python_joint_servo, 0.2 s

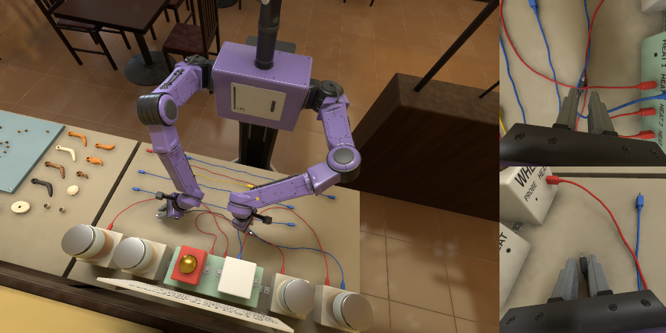R joints 113 4 17 94 -74 -69 -9, 534 -299 32, 24 -67 -71, -94 -35 0, 21. L joints 97 17 67 87 -62 -92 -12, 519 63 88, 6 17 -98, 95 -31 1, 21. Torso joints 819. Base. Camera 745 72 993, -47 -6 -88, -21 98 5
right.servo_j([1.969, 0.073, 0.298, 1.645, -1.283, -1.211, -0.162])
right.gripper.move(0.021)
left.servo_j([1.688, 0.299, 1.169, 1.511, -1.076, -1.609, -0.209])
left.gripper.move(0.021)
torso.move(0.819)
base.move(0.000, 0.000, 0.000)

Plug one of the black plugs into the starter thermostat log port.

right.servo_j([1.936, 0.065, 0.290, 1.620, -1.296, -1.198, -0.153])
left.servo_j([1.689, 0.300, 1.168, 1.515, -1.077, -1.608, -0.207])
